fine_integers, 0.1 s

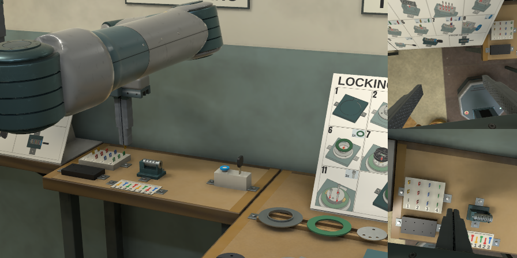R 711 -63 80, 4 0 -100, -9 -100 0, 1. L 613 272 306, 0 0 -100, 0 -100 0, 128. Camera -635 -754 590, 89 34 -31, 35 -94 -2
71125,-6328,8026,-31366,1370,-595,105,61303,27197,30626,31399,23,-26,12800

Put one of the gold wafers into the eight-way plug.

70269,-11372,7413,-31397,1373,-491,372,61301,27197,30602,31392,47,-26,12800
